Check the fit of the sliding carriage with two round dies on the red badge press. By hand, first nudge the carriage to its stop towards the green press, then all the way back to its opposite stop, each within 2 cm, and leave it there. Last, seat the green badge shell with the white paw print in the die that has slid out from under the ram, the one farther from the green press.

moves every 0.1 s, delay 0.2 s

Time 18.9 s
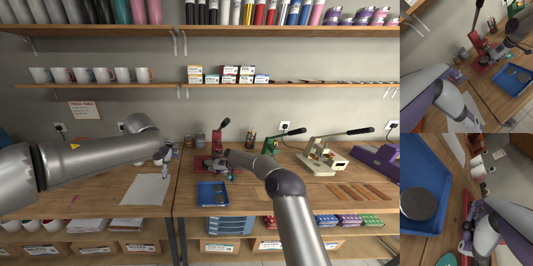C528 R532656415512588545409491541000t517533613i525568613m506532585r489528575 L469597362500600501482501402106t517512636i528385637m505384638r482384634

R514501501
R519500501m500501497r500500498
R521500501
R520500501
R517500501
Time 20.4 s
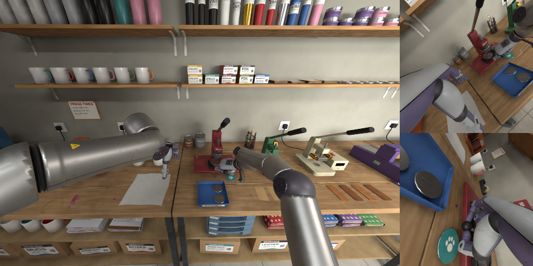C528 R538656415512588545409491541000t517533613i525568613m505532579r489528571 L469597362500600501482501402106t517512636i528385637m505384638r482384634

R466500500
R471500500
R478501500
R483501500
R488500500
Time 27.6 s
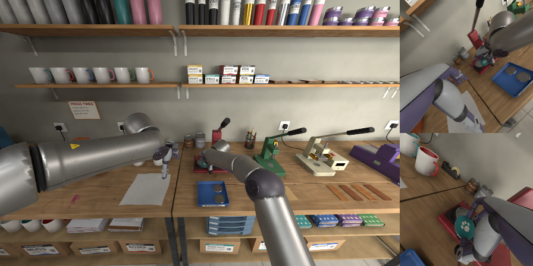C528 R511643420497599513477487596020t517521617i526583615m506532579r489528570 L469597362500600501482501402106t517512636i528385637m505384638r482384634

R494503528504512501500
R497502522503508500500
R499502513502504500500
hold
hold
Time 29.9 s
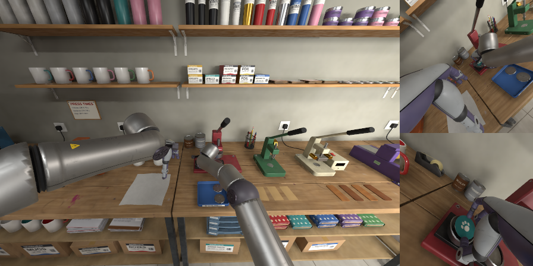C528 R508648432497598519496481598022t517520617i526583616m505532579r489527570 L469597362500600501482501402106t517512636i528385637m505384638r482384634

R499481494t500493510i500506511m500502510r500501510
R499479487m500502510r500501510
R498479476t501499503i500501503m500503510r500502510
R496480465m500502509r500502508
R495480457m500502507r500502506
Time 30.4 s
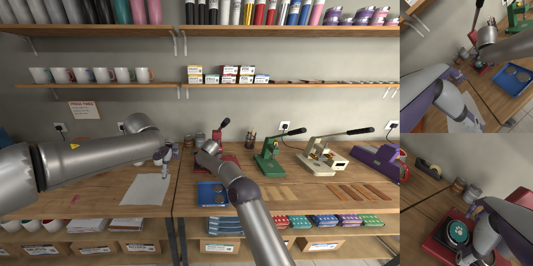C528 R507639426497598519496481598035t517511628i526591629m505534591r489529582 L469597362500600500482501402106t517512636i528385637m506384638r482384634

R495481455m500501504
R496484461499500501500
R497487468
R498493481
R499497493
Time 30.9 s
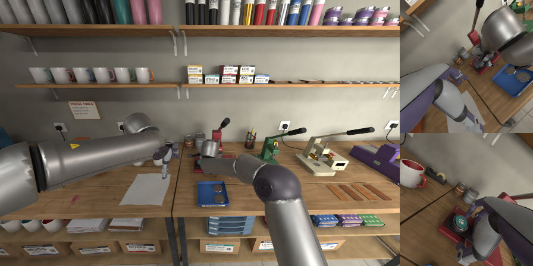C528 R504629405497598520496480598035t517512628i526590629m505536598r489530588 L469597362501600500482500402106t517512636i528385637m506384638r482384634

hold
R500500500
hold
hold
hold
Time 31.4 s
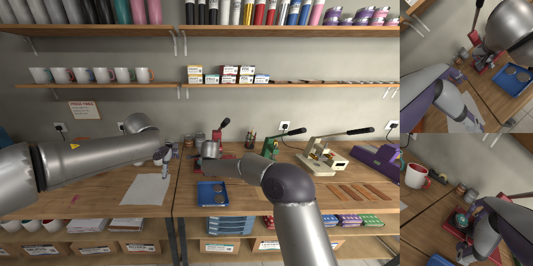C528 R504628403496598519496481598035t517512628i526590629m505536598r489530588 L469597362500600501482501402106t517512636i528385637m505384638r482384634

hold
hold
hold
hold
hold
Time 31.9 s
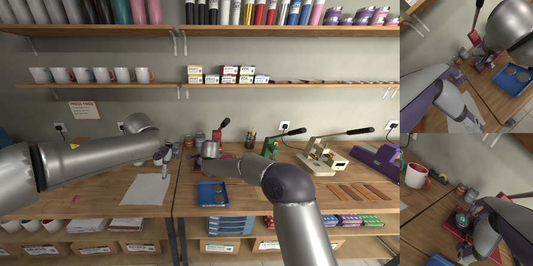C528 R504628403496598519496481598035t517512628i526590629m505536598r489530588 L469597362500600501482501402106t517512636i528385637m506384638r482384634

hold
hold
hold
hold
hold
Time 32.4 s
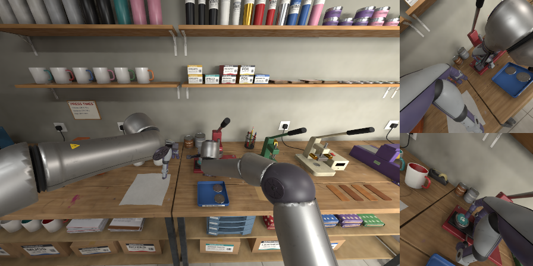C528 R504628403496598519496481598035t517512628i526590629m505536598r489530588 L469597362500600501482501402106t517512636i528385637m506384638r482384634

done
